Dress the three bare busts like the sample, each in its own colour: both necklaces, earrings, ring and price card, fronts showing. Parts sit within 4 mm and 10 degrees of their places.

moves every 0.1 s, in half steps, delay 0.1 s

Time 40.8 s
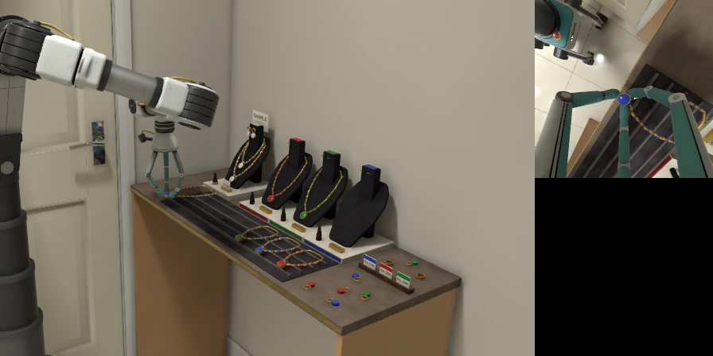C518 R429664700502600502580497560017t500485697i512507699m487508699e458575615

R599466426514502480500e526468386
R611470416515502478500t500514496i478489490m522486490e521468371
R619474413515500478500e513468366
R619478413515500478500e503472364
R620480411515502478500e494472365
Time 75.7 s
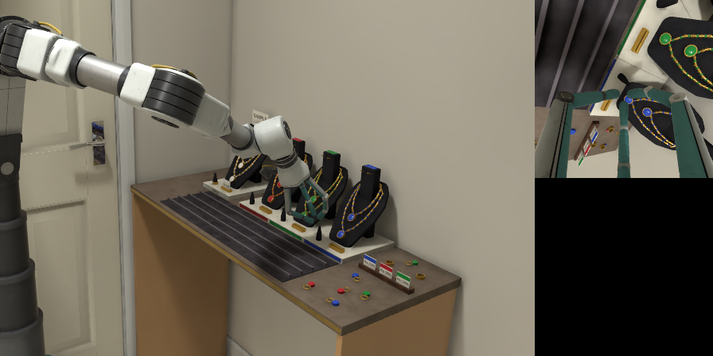C518 R535654637539588528572452550013t500486698i511506697m489506697e455556548

R355522483462498554500
R362520481468500545500
R382516483477500532500
R408510484485500518500
R444506489493500508500
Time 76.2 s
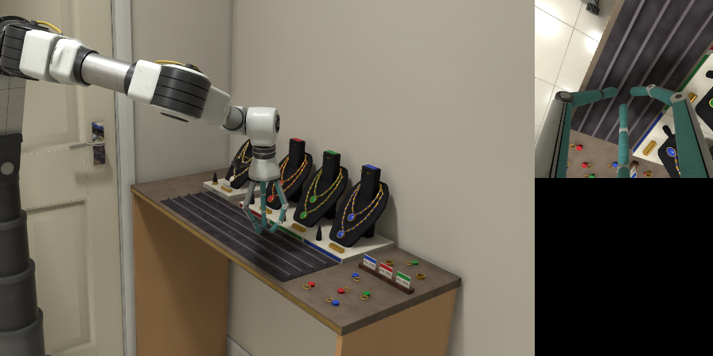C518 R502660631503600503582495557025t500481700i517509700m483509700e457555553

hold
R490500498
hold
hold
hold
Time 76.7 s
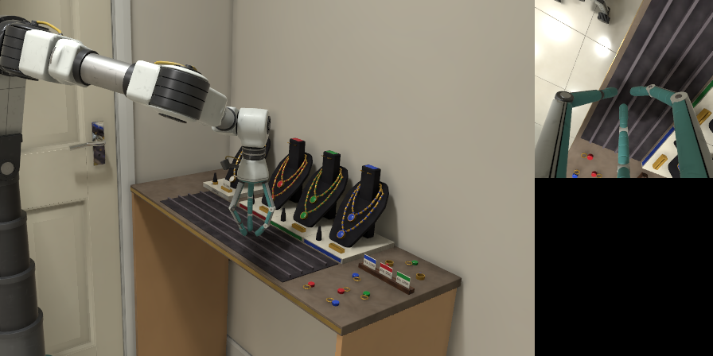C518 R495661629500600500582500558025t500481700i517509700m483509700e457555552

B502495500
B506485500
B511473500
B515463500
B518455500
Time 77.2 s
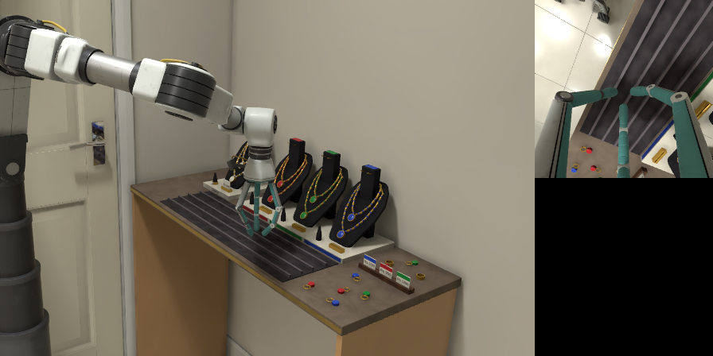C518 R502660627500600500582500558025t500481700i517509700m483509700e463555549

B521449500
B523445500
B524443500
B524443500
B523445500
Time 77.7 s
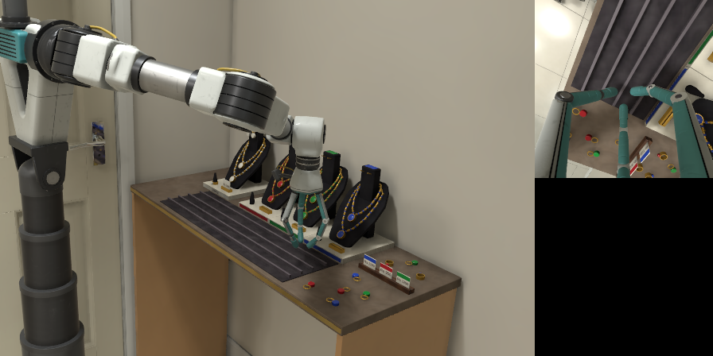C518 R532661612500600500582500558025t500481700i517509700m483509700e490555537

B522448500
B520453500
B517460500
B513468500
B509478500
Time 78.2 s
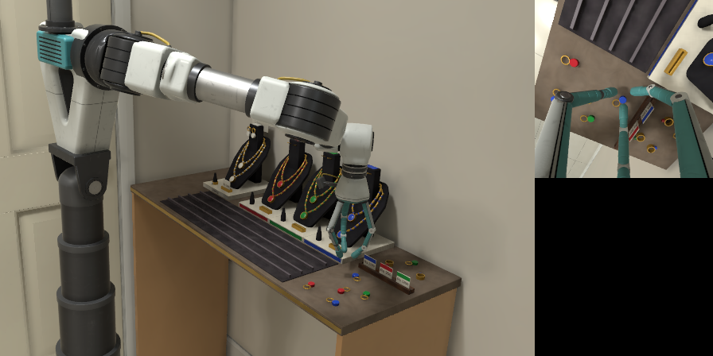C518 R558662601500600500582500558025t500481700i517509700m483509700e517555525

B504489500
hold
hold
hold
hold
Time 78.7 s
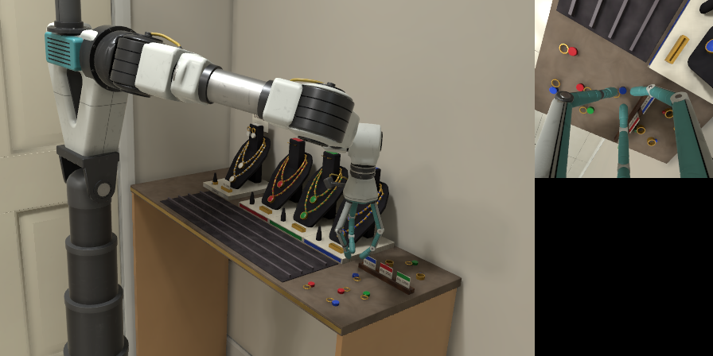C518 R560661600500600500582500558025t500481700i517509700m483509700e523555523

hold
hold
hold
hold
hold
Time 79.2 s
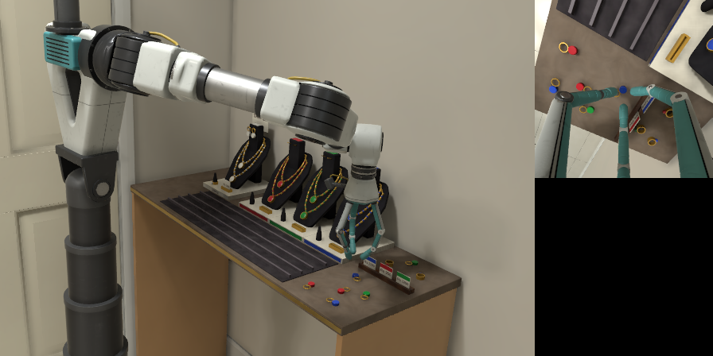C518 R561661599500600500582500558025t500481700i517509700m483509700e523555522

hold
R498508499
R501522496
R502534494
R501536496
R501526498
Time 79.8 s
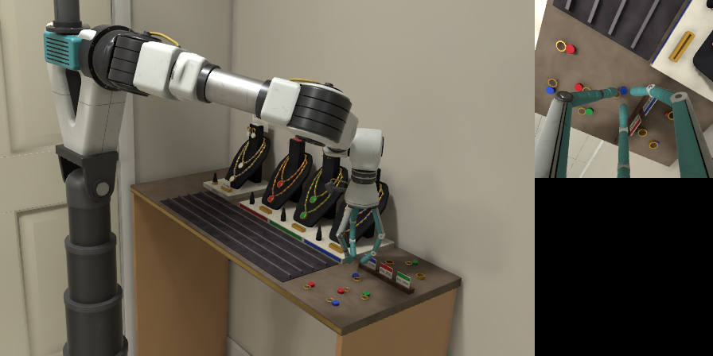C518 R562665599500600500582500558025t500481700i517509700m483509700e523556523

hold
hold
hold
R498510499
R498524499
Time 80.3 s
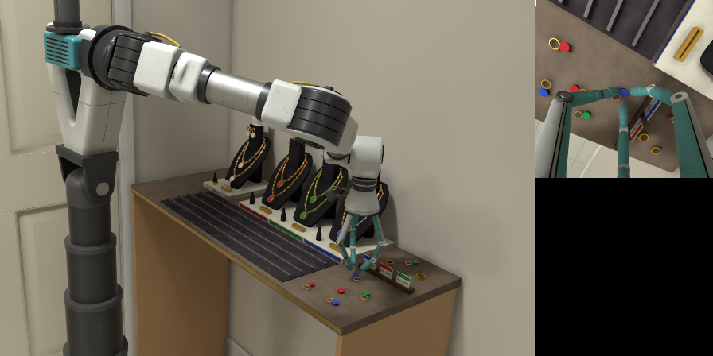C518 R562668599500600500582500558025t500481700i517509700m483509700e523557524

R498534499
R497532501
R496520500
hold
Rm500501500
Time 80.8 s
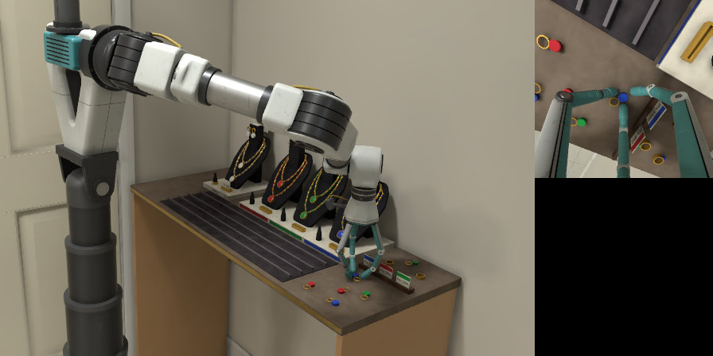C518 R562674599500600500582500558025t500481700i517509700m483509700e523560526

Ri500501500
hold
Rt500503500i497499500m503499500
Rt500505500i496498500m504498500
Rt500505500
Rt500505500i496497500m504498500
Rt500505500i496498500m504498500
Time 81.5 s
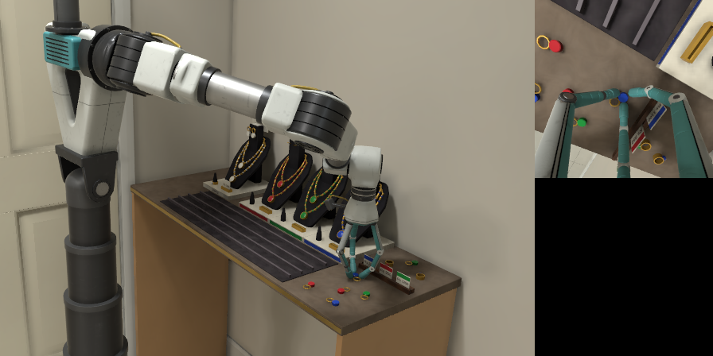C518 R562674599500600500582500558017t500486700i513508699m486508699e523560526

Rt500505500i496498500m504498500
Rt500502499i498499499m502499499
Rt500505498i493496497m507496497
Rt500507497i491494496m510494496
Ri491495497m509495497
R496496499
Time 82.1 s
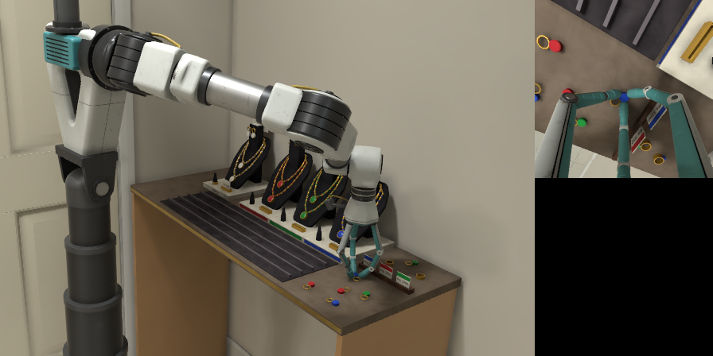C518 R562674599500600500582500558012t500488699i511506699m488507699e523560526

R496478499
R496460499
R497460501
hold
hold
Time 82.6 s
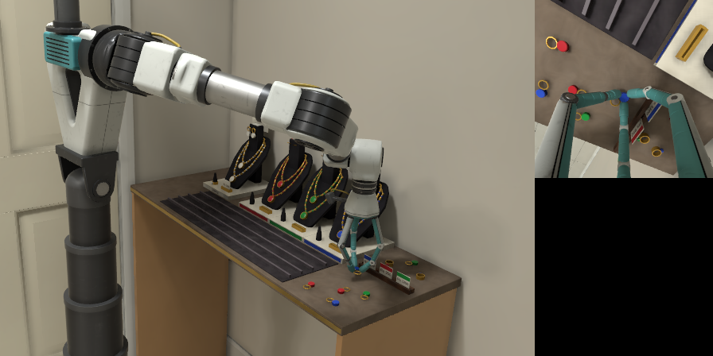C518 R562669598500600500582500558012t500489699i511506699m488507699e523558524

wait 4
R498498499
hold
hold
hold
R495484502505486491500
R492472503512470481500
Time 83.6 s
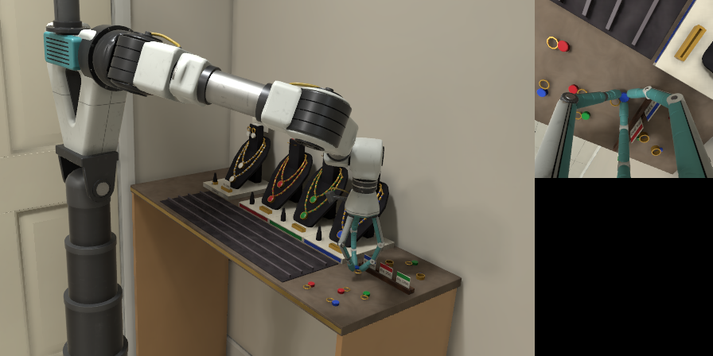C518 R562669599500600500582500558012t500489699i511506699m488507699e523558524

R489458511518452470500
R486452520519442462500
R485450535519436456500
R484452543517434451500
R484454547512434447500
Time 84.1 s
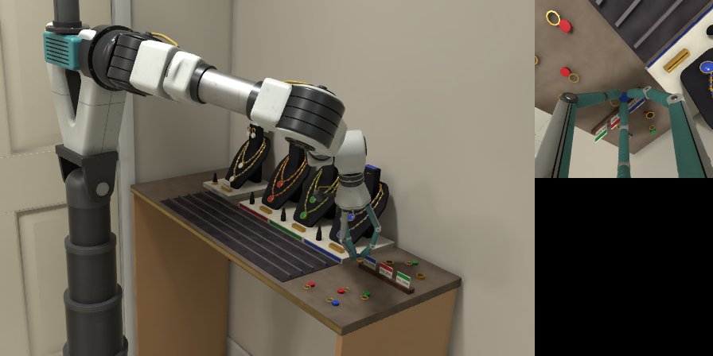C518 R562662603519597514556477580012t500489699i511506699m488507699e518555513

R483456549509434443500
R483458551506438440500
R483460551503440437500
R484460552499444435500
R484460552496446432500
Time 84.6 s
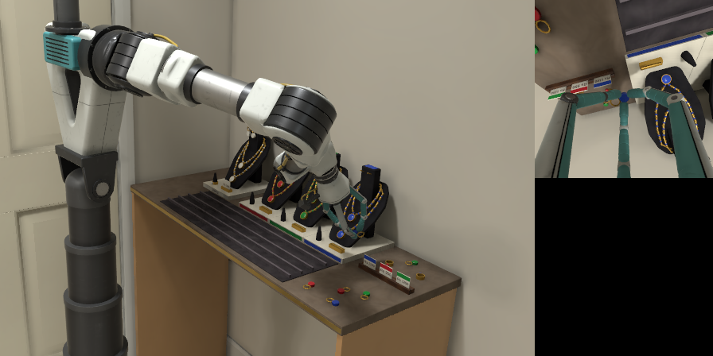C518 R561652614546582536499460592012t500489699i511506699m488507699e514556507

R484462554493450429500e505516510
R486462554491454428500
R485460556488458425500
R487462555486462424500
R486462554483468421500
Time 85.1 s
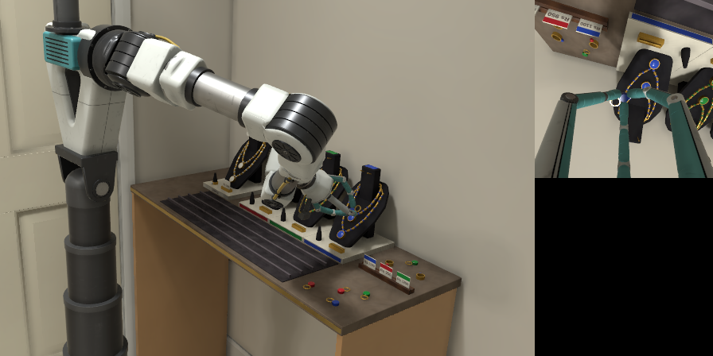C518 R560642627565555553449481584012t500489699i511506699m488507699e515560510

R489462556483472421500
R492462559481478420500
R498464561479482419500e520546565
R504468562481488426500e522540572
R513474561484494436500
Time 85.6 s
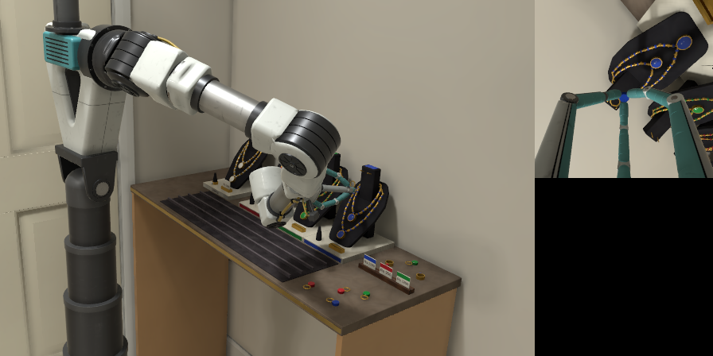C518 R559632640576520562435528571012t500489699i511506699m488507699e519570521

R526482555488498453500
R532492546492500471500
R525494529497500486500
hold
R501498503
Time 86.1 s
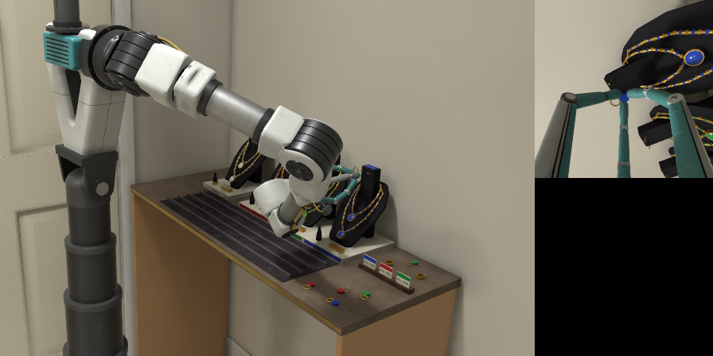C518 R565628651577499563447554565012t500489699i511506699m488507699e522576534

hold
hold
hold
hold
R506498507502500505500
R515502512503500508500
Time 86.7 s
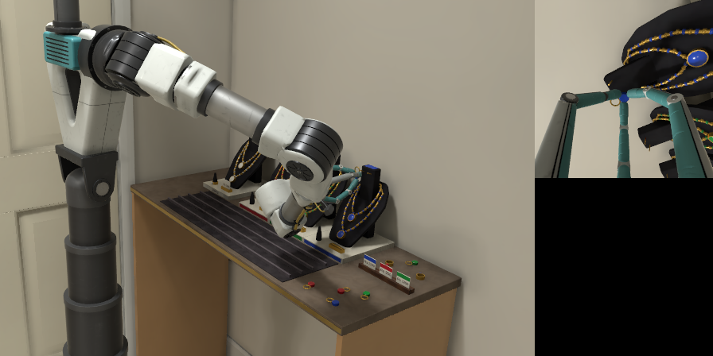C518 R565628652577499563447554565012t500489699i511506699m488507699e522577534

R518504513503500508500
R513506511
R506508507
R501508503
hold
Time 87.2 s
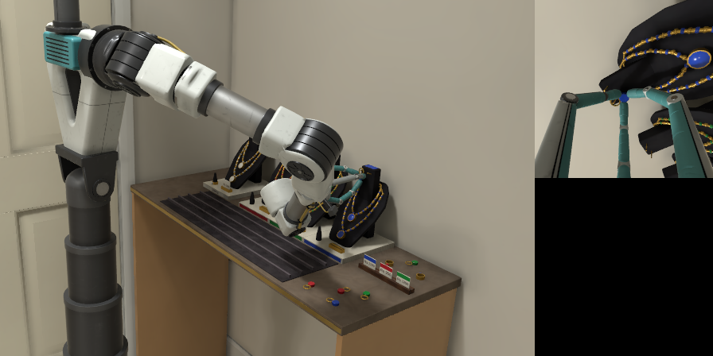C518 R569630654577501564445550566012t500489699i511506699m488507699e522577536

Rt500505499m510496497
hold
hold
Rt500503499i496498499m505498499
Rt500501500i500501500m499500500
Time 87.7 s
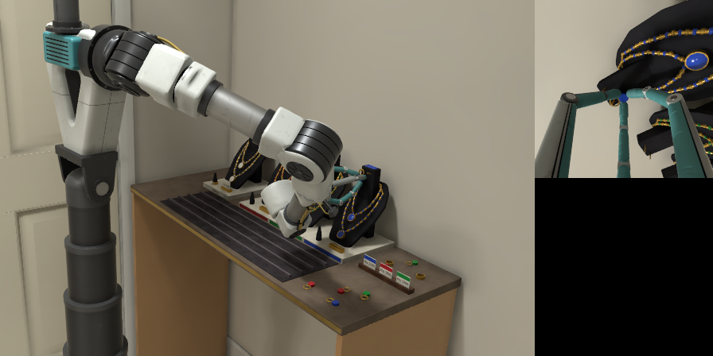C518 R569630654577501564445550566012t500488700i510506699m488507699e522577536

Rt500499500i501501500
Rt500499500i502501500m499501500
Rt500498500i502501500m499501500
Rt500498500i503502500m498502500
Ri502501500
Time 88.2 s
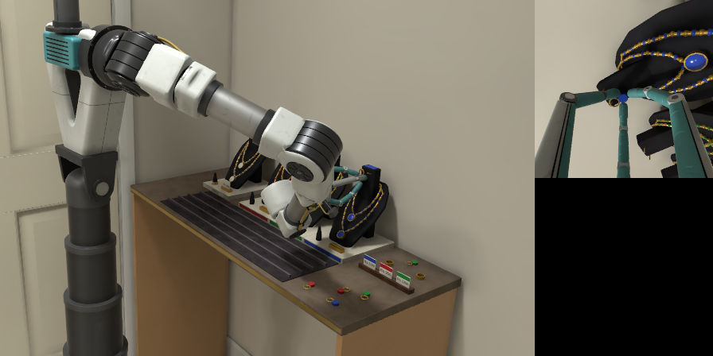C518 R569631654577501564445550566017t500486700i512507699m485508700e522577536

Rt500498500i502501500m500501500
Rm501500500
hold
R494496498
R488496493
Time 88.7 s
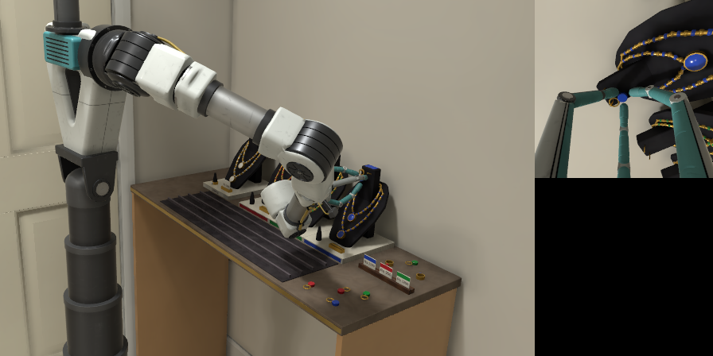C518 R569631654577501564445550566021t500483700i515509699m485509700e522577536

R479496488
R473496481
R474496484
R483496489
hold
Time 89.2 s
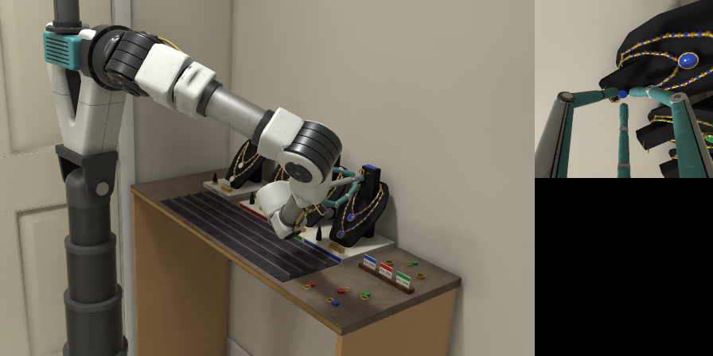C518 R565631651577501564445550566021t500483700i515509699m485509700e521577534

hold
hold
R480498484497502514500t500497500i502501500m498501500
R467498464494502532500e495462451
R455504438491504552500e488442425
